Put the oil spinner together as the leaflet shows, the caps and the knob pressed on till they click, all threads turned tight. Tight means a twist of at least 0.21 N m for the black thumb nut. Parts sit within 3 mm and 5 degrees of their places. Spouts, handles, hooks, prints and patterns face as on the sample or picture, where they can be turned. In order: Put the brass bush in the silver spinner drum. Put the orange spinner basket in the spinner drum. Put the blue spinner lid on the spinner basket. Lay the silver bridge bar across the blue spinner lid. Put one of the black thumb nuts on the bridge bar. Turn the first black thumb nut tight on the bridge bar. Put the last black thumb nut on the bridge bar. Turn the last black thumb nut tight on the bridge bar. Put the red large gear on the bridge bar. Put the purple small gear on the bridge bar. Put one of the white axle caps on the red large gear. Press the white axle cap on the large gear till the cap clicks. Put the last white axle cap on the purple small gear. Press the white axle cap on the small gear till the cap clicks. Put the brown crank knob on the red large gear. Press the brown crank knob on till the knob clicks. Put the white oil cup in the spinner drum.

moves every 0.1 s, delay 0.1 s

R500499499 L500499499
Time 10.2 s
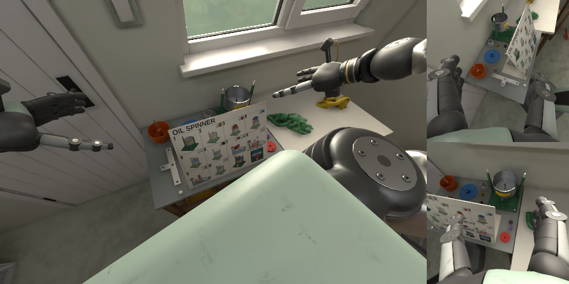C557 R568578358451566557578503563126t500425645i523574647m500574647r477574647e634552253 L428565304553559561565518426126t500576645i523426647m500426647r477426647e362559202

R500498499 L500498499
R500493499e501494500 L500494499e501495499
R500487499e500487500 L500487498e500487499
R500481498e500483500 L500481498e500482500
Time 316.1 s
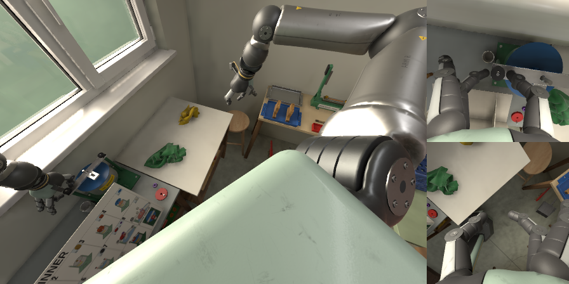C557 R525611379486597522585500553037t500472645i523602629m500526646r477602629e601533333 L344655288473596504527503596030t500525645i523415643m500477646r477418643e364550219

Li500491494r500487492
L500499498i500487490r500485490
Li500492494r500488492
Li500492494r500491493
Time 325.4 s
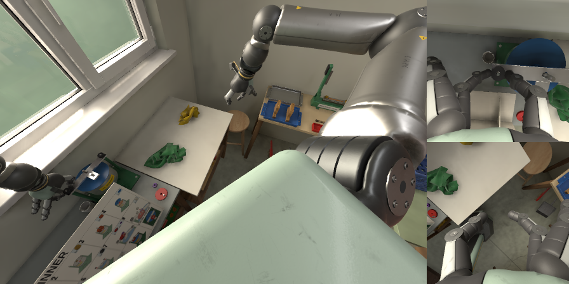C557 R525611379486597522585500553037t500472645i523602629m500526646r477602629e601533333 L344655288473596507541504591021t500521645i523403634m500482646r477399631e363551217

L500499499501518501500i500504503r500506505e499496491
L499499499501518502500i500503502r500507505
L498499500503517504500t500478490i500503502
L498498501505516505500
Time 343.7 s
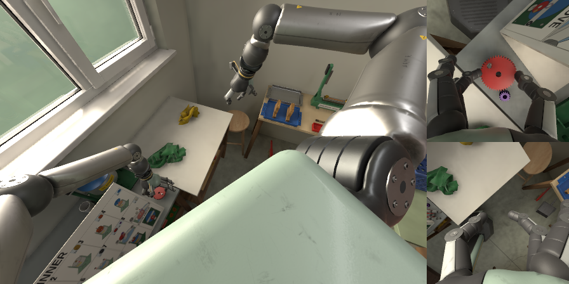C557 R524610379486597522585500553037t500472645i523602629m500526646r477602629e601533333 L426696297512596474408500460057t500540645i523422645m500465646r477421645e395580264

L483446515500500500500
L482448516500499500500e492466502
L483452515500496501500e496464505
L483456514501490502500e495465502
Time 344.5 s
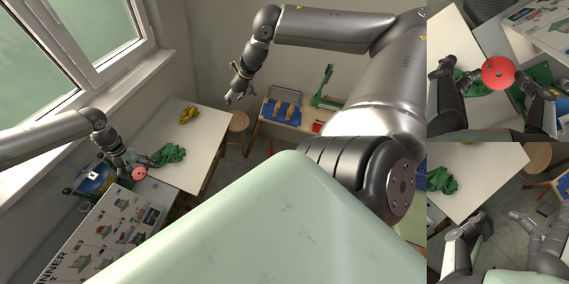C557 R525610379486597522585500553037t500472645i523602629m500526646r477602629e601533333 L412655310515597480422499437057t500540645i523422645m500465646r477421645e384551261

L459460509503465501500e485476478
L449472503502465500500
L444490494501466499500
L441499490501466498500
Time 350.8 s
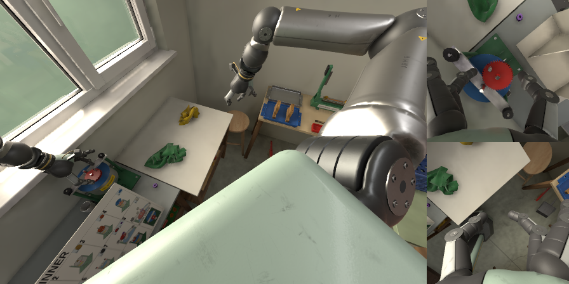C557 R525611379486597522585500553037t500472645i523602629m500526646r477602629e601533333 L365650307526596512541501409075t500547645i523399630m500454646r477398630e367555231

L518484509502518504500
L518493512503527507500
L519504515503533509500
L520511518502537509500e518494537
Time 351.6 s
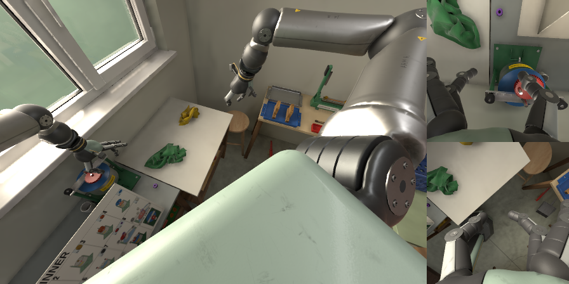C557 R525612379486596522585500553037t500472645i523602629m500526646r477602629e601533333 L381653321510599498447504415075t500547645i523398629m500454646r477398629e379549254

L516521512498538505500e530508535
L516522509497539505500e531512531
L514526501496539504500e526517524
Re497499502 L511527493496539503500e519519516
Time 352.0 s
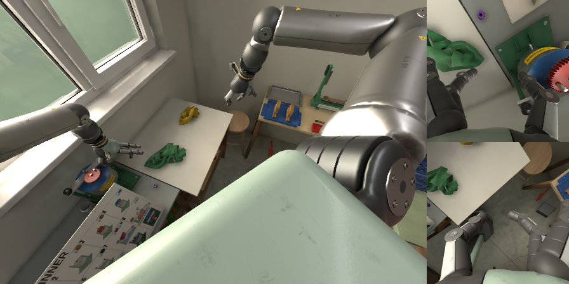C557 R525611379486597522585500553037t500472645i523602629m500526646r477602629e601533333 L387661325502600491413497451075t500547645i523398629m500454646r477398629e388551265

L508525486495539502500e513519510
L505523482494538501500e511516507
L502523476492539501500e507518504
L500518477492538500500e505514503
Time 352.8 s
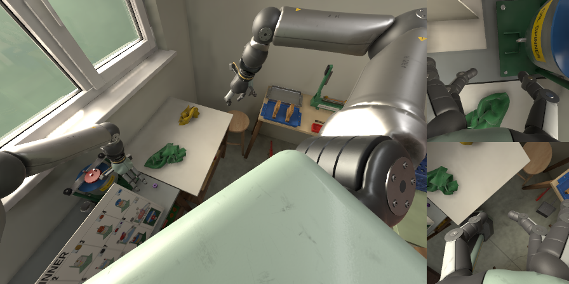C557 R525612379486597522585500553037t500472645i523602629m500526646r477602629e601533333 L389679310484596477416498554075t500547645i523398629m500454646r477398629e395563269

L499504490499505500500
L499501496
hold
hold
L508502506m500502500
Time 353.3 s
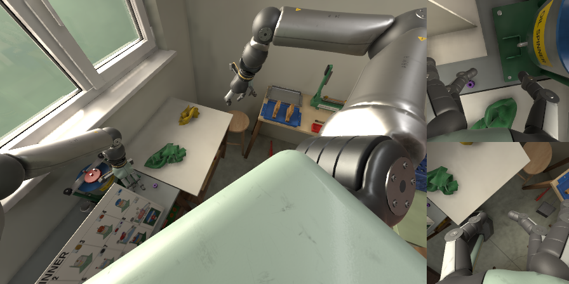C557 R525611379486597522585500553037t500472645i523602629m500526646r477602629e601533333 L389682307482596477420499560075t500547645i523398629m500454646r477398629e395564269

L516507513t500496500m500506500
L525511518500500499500t500492500m500509500
L532514519t500490500m500511500
L539512506500499500500t500489500m500511500e523520508
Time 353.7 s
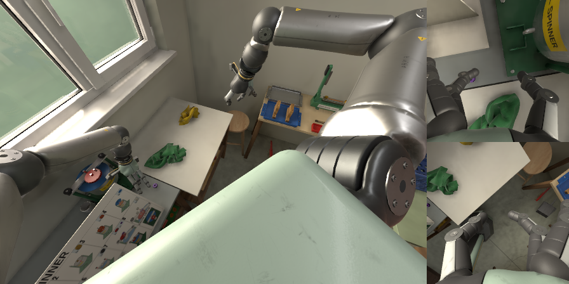C557 R525611379486597522585500553037t500472645i523602629m500526646r477602629e601533333 L395685312483596477420500560067t500544645i523398629m500459646r477398629e402568273

L541509489t500489500m500512500
L536512481t500489500m500505500
L527516483t500495500m500505500
L516519489500500499500t500495500m500503500
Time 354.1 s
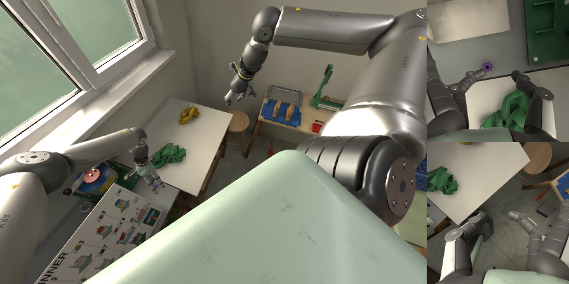C557 R524611379486597522585500553037t500472645i523602629m500526646r477602629e600533333 L411690311482596476419500559043t500533645i523398629m500471646r477398629e407574274

L507518496t500497499i500500501m500506499r500501501
L502512499t500498500m500501500r500499500
Lt500496499m500504499r500500501
L499499498t500492498i500504504m500510497r500504504
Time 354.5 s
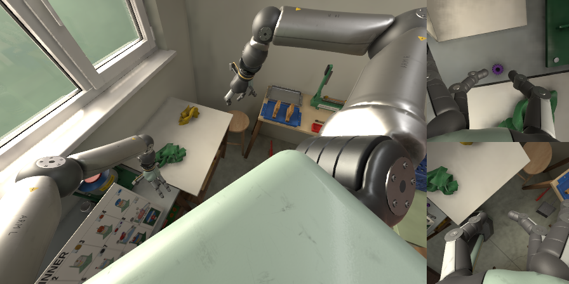C557 R524611379486597522585500553037t500472645i523602629m500526646r477602629e600533333 L416697309483596476419501559035t500529645i523398629m500475646r477397629e410579274

Lt500499500i500499500m500499500r500501500
Lr500499499
Lm500494502
L499500499
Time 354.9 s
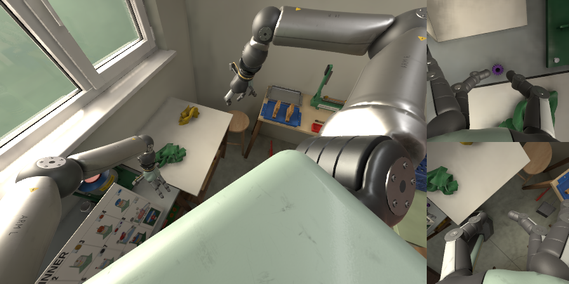C557 R524611379486597522585500553037t500472645i523602629m500526646r477602629e600533333 L416697309483596476419501559030t500525644i523398630m500477645r477399630e410579274

L499503499
L499505498500500501500
L499504498
L499504498
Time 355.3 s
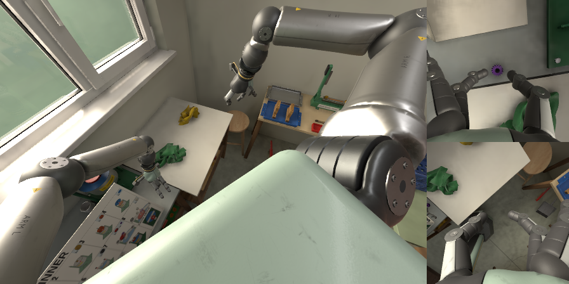C557 R524611379486597522585500553037t500472645i523602629m500526646r477602629e600533333 L415699309483596476419500559034t500526645i523398630m500475646r477397629e411580274

L500505498
L500505499
L500504499
L500504499
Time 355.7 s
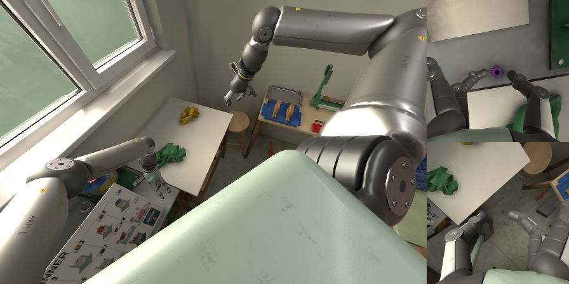C557 R524611379486597522585500553037t500472645i523602629m500526646r477602629e600533333 L415701309482596476419500559034t500527645i523398630m500475646r477397629e413582274

L500504499
L500504498
L500504498
L499504498
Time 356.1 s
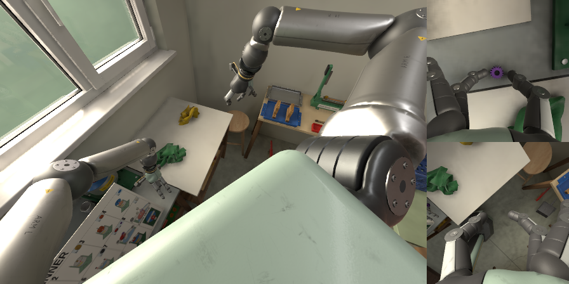C557 R524611379486597522585500553037t500472645i523602629m500526646r477602629e600533333 L415703309482596476419500559034t500527645i523398630m500475646r477397629e414584274

L499504498
L500504499
L500499498
hold
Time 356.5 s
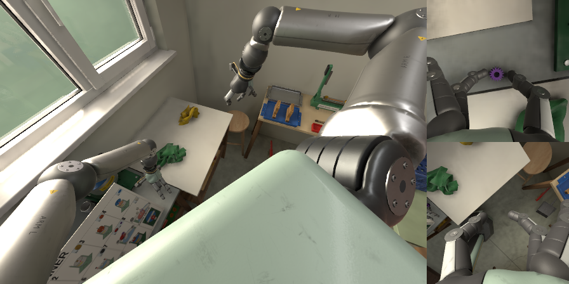C557 R524611379486597522585500553037t500472645i523602629m500526646r477602629e600533333 L415705309482595476419500559034t500526644i523398630m500474646r477397629e415585275

hold
L500499499
hold
Lt500501500
Lt500499500m500502500
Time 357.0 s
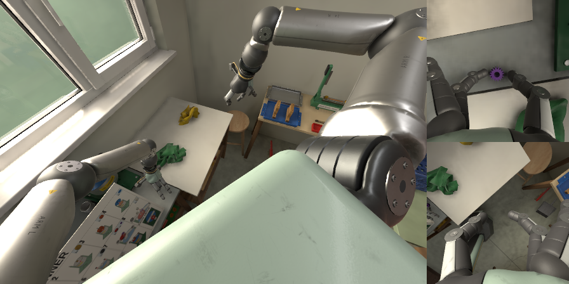C557 R524611379486597522585500553037t500472645i523602629m500526646r477602629e600533333 L415704309482596476419500559034t500526645i523398630m500474647r477397629e415584274

Lt500495500m500505500
L501499499t500492500m500508500
Lt500496500m500501500
Lt500496499i500500499m500506498r500502501
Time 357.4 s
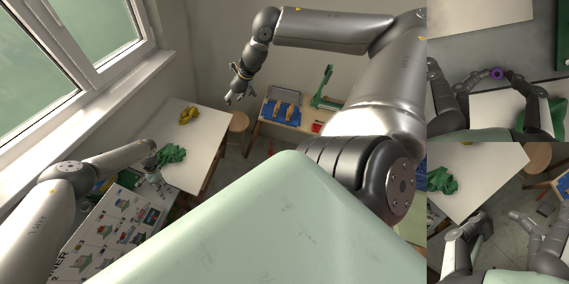C557 R524611379486597522585500553037t500472645i523602629m500526646r477602629e600533333 L415704309482596476419500559025t500522645i523398630m500480647r477397629e415584274

Lt500492498i500503502m500513496r500506505
Lt500488496i500506505m500520493r500506505
Li500506505r500506505
Lt500488496i500505504r500506505
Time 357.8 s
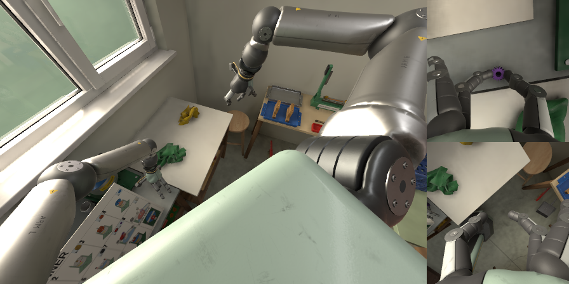C557 R524611379486597522585500553037t500472645i523602629m500526646r477602629e600533333 L415704309482596476419500559017t500519644i523405636m500485645r477402633e415585274

Li500504503r500507505
Lr500507504
Li500503502m500516494r500507504
Lr500507504
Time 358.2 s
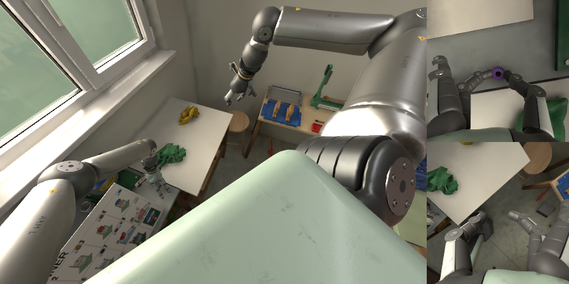C557 R524611379486597522585500553037t500472645i523602629m500526646r477602629e600533333 L415704309482596476419500559016t500519644i523410639m500484645r477411639e415585274

Lr500507504
Lr500507504
Li500501500r500507503
hold
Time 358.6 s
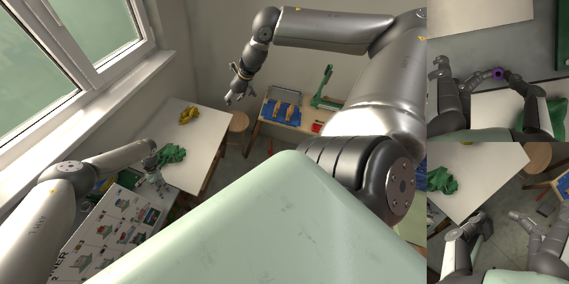C557 R524611379486597522585500553037t500472645i523602629m500526646r477602629e600533333 L415704309482596476419500559016t500519644i523411640m500484645r477418643e415585274

L499497498500501500500i500502501
L499488499500503500500i500505502r500502501
L498476500501505499500
L493465504501510498500i500505502
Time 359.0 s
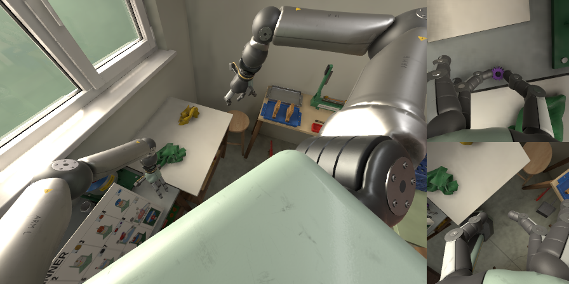C557 R524611379486597522585500553037t500472645i523602629m500526646r477602629e600533333 L415701309482596477421500562016t500519644i523416642m500484645r477422645e413583274

L488457509501515498500i500506503
L484452513502519498500
L480450516502521498500
L477450518501522498500
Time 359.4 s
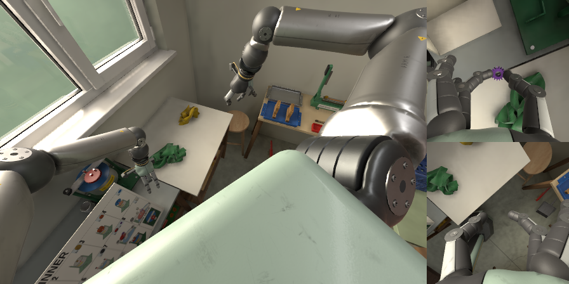C557 R524611379486597522585500553037t500472645i523602629m500526646r477602629e600533333 L410682314480597484438500579016t500519644i523422645m500484645r477422645e403568274

L477452519501521499500
L476451519501521499500e492461497
L474451517501521500500e493462495
L470455512501521500500e491464491
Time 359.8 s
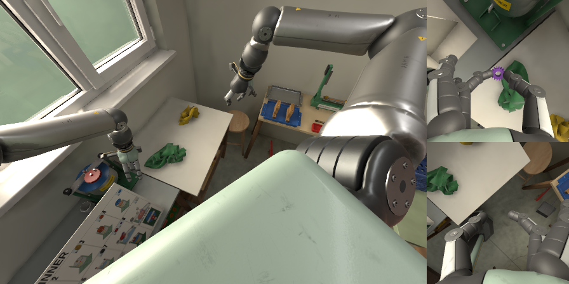C557 R525611379486597522585500553037t500472645i523602629m500526646r477602629e601533333 L398658324477597493470500596016t500519644i523423645m500484645r477422645e396546271

L464459507501522500500e486468485
L456468496501522501500e476481476
L450477486501521502500e470490469
L448490477500521502500e466500462
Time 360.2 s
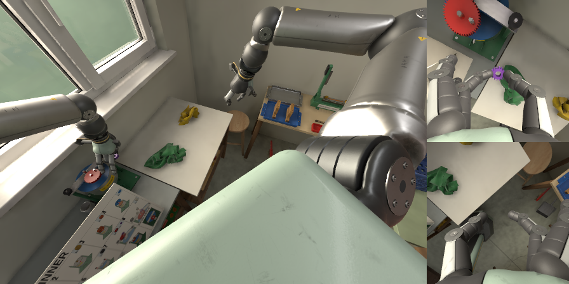C557 R524612379486597522585500553037t500472645i523602629m500526646r477602629e600533333 L382645324476597501499499600016t500519644i523423645m500484645r477422645e389537264

L450498471500521502500e464509456
L457504469500519503500e467516455
L463506471501517503500e475512461
L474507476500512502500e485506473
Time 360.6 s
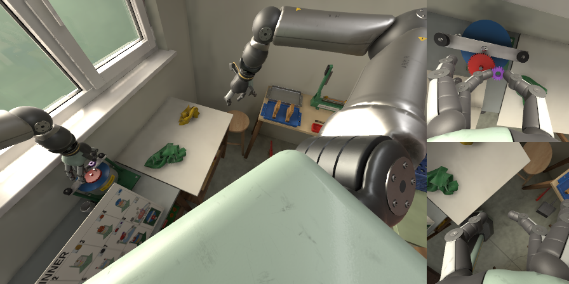C557 R525611379486597522585500553037t500472645i523602629m500526646r477602629e601533333 L363645313474596508528499596016t500519644i523423645m500484645r477422645e375539246

L484507481500507502500e490508481
L493504489e495508491
L498501496
hold
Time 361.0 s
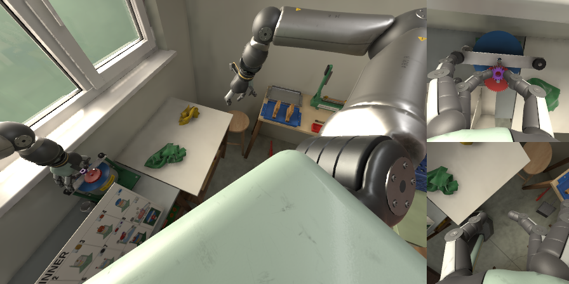C557 R525611379486597522585500553037t500472645i523602629m500526646r477602629e601533333 L357647307473596511537500593016t500519644i523423645m500484645r477422645e369542236

hold
L500499499
L498499500
L496499501
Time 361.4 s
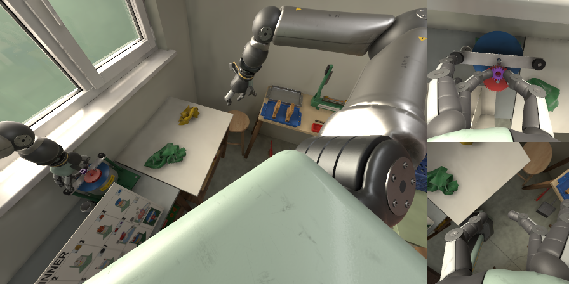C557 R525611379486597522585500553037t500472645i523602629m500526646r477602629e601533333 L356647307473596511537500593016t500519644i523423645m500484645r477422645e369542236

L495500501
L495500501
L495500501
L496500501
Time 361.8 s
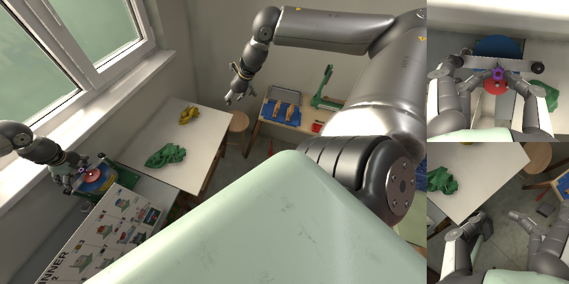C557 R525611379486597522585500553037t500472645i523602629m500526646r477602629e601533333 L354647308473596511537500593016t500519644i523423645m500484645r477422645e369542236

L496501501
L496501501
L497501500
L498500500
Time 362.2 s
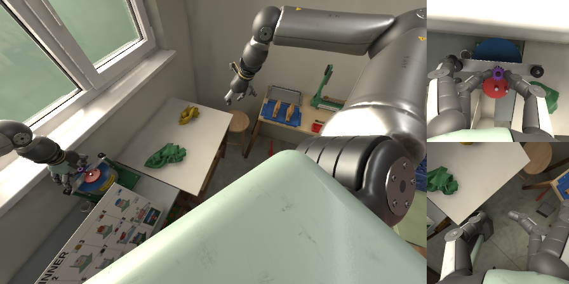C557 R525611379486597522585500553037t500472645i523602629m500526646r477602629e601533333 L352648309473596511537500593016t500519644i523423645m500484645r477422645e370543237

L499502499
L499503499
L500504499
L500504499
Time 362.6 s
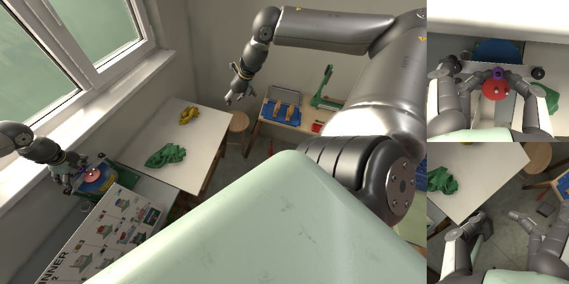C557 R525611379486597522585500553037t500472645i523602629m500526646r477602629e601533333 L352649310473596511537500593016t500519644i523423645m500484645r477422645e370543238

L500505498
L500505498
L500505498
L500506499
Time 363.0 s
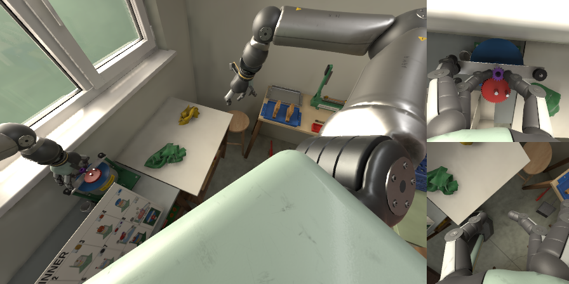C557 R525611379486597522585500553037t500472645i523602629m500526646r477602629e601533333 L352651310473596511537500593016t500518644i523423645m500484645r477422645e370545238

L500507499
L500508498
L500507498
L500507498
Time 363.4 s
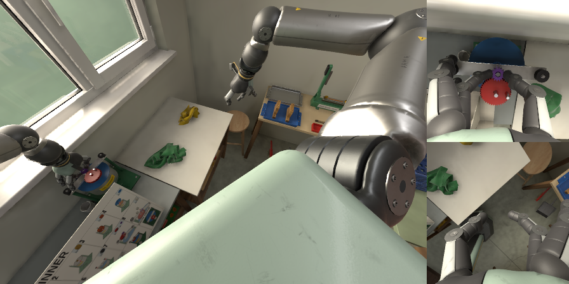C557 R525611379486597522585500553037t500472645i523602629m500526646r477602629e601533333 L352653310473596511537500593016t500518644i523423645m500484645r477422645e370546239

L500507498
L500507498
L500507498
L500508499
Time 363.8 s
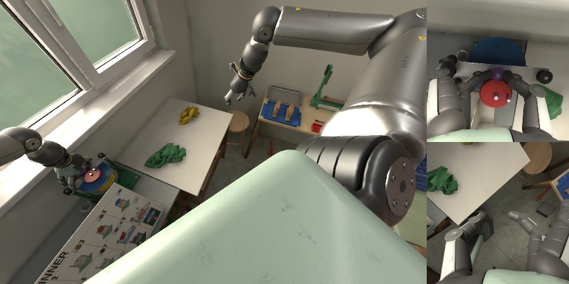C557 R525611379486597522585500553037t500472645i523602629m500526646r477602629e601533333 L352655310473596511537500593016t500518644i523423645m500484645r477422645e370547239

L500508499
L500500499
L500499498
hold
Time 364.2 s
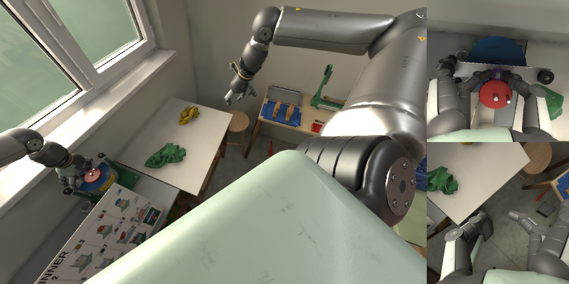C557 R525611380486597522585500553037t500472645i523602629m500526646r477602629e600533334 L352656310473596511537500593016t500518644i523423645m500484646r477422645e370548239

hold
L500500498
hold
Lt500490497
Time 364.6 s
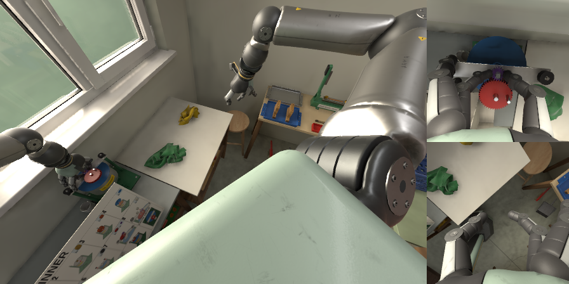C557 R525611379486597522585500553037t500472645i523602629m500526646r477602629e601533333 L352656310473596511537500593018t500519644i523423645m500483646r477422645e370547239

Lt500495498m500508497
Lt500500499m500500501
Lt500501500m500499500
hold
Lt500501500m500499499
Lt500502500m500499500
Lt500504500m500496500
Lt500505500
Lm500498500
Lt500504500m500499500
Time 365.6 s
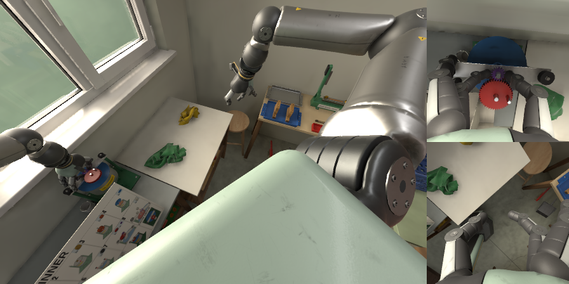C557 R525611379486597522585500553037t500472645i523602629m500526646r477602629e601533333 L352656310473596511537500593024t500522644i523423645m500479646r477422645e370547239

hold
L500499499
hold
L501498498t500500501
L503493497501499499500t500499501i500492496m500499501r500492496
L506485496501497499500i500486492m500498501r500486492
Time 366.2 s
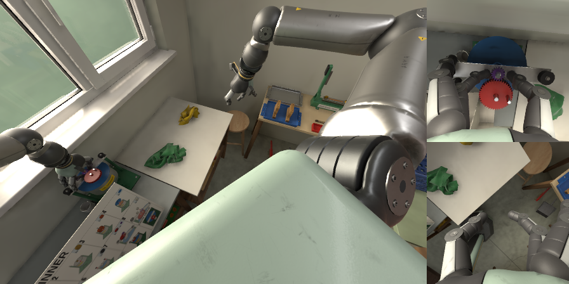C557 R525611379486597522585500553037t500472645i523602629m500526646r477602629e601533333 L352656309473596511537500593029t500526644i523423645m500479646r477422645e370547239

L508482494502491497500i500482489r500483490
L507484493504483495500t500501500i500485490r500485490
L506488488505474493500t500501500i500488491m500499500r500489492
L506490483505469491500i500492494r500493494
